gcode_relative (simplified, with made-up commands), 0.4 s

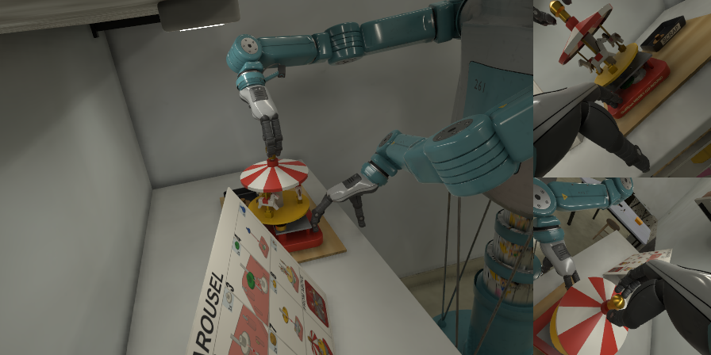R 583 -80 1043, 0 1 -100, -12 99 1, 32, tips 15 23 124, 24 70 125, 6 71 125. L 447 -39 836, 16 1 -99, -98 -6 -17, 96, tips 15 12 123, 24 -106 124, 7 -106 125. Base. Camera 624 678 1338, -3 -90 -44, -99 9 -13

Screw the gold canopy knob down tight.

T1 G91 G1 X0.7 Y0.1 Z0.0 A0.0 B0.0 C0.0 S26.4
T1 M100 (thumb) 0.7 5.0 -0.2
T1 M100 (index) 0.0 -4.5 0.0
T1 M100 (middle) 0.0 -4.1 0.0
T2 G91 G1 X0.0 Y0.0 Z0.0 A0.0 B0.0 C0.0 S95.8
